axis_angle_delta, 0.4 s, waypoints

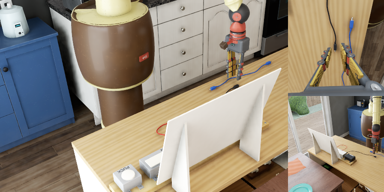R 573 187 73, 0 1 -100, -98 18 0, 29. Base. Camera 1255 -1073 881, -60 60 -54, 74 67 -8

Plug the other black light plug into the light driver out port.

position: 0.1 -0.2 -5.1; rotation: -0.03 0.06 -1.00 3.2
base: 0.0 0.0 0.0
